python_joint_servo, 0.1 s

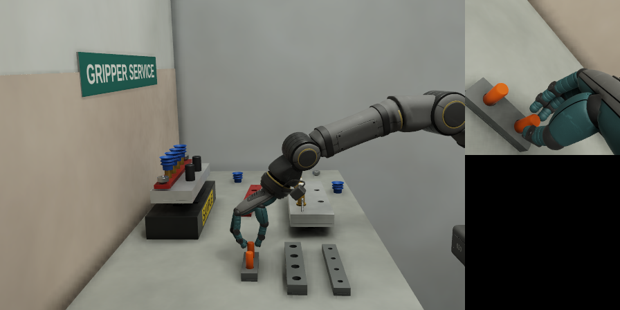R joints -14 49 0 58 -15 37 24, 675 145 52, 0 0 -100, 100 -1 0, 16, tips 13 25 105, 20 53 105, 5 53 106. Torso joints 488. Base. Camera 626 1023 413, 9 -98 -20, -100 -9 -3
arm.servo_j([-0.252, 0.863, 0.002, 1.020, -0.258, 0.647, 0.415])
arm.gripper.move(0.016)
arm.move_thumb(0.013, 0.025, 0.105)
arm.move_index(0.020, 0.053, 0.105)
arm.move_middle(0.005, 0.053, 0.106)
torso.move(0.488)
base.move(0.000, 0.000, 0.000)

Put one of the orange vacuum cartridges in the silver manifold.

arm.servo_j([-0.254, 0.868, -0.002, 1.033, -0.260, 0.629, 0.421])
arm.gripper.move(0.000)
arm.move_thumb(0.013, 0.030, 0.105)
arm.move_index(0.020, 0.048, 0.105)
arm.move_middle(0.005, 0.047, 0.106)
